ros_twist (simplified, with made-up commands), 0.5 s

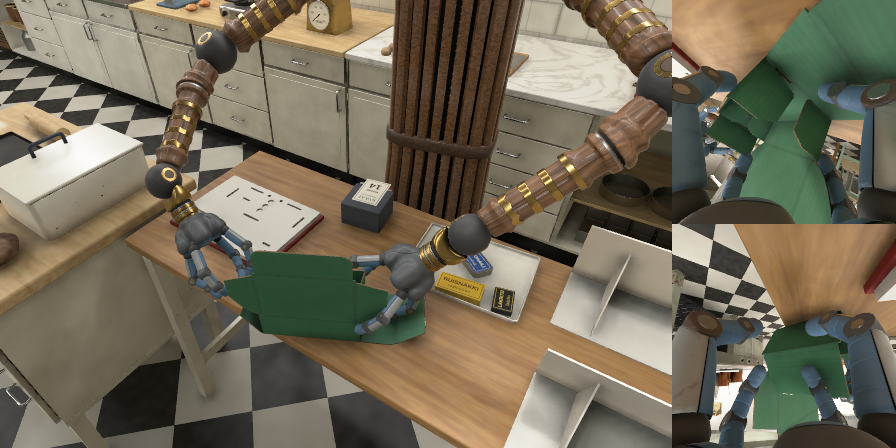R 776 -270 75, 23 69 -69, -47 70 54, 79, tips 0 -49 179, 50 0 179, 0 49 178, -50 0 179. L 698 30 68, 26 -68 -69, -18 67 -72, 133, tips 0 69 179, 87 0 178, 0 -83 179, -85 1 178. Base. Camera 1333 276 863, -69 -33 -65, -41 91 -3

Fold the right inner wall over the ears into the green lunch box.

right_twist: {linear: {x: -0.031, y: 0.111, z: 0.017}, angular: {x: -0.24, y: -0.14, z: -0.02}}
right_gripper: {position: 0.080}
right_thumb: {thumb_x: 0.000, thumb_y: 0.000, thumb_z: 0.000}
right_index: {index_x: 0.000, index_y: 0.000, index_z: 0.000}
right_middle: {middle_x: 0.000, middle_y: 0.000, middle_z: 0.000}
right_ring: {ring_x: 0.000, ring_y: 0.000, ring_z: 0.000}
left_twist: {linear: {x: 0.000, y: 0.000, z: 0.000}, angular: {x: 0.00, y: 0.00, z: 0.00}}
left_gripper: {position: 0.150}
left_thumb: {thumb_x: 0.000, thumb_y: 0.000, thumb_z: 0.000}
left_index: {index_x: 0.000, index_y: 0.000, index_z: 0.000}
left_middle: {middle_x: 0.000, middle_y: 0.000, middle_z: 0.000}
left_ring: {ring_x: 0.000, ring_y: 0.000, ring_z: 0.000}
cmd_vel: {linear: {x: 0.000, y: 0.000}, angular: {z: 0.000}}
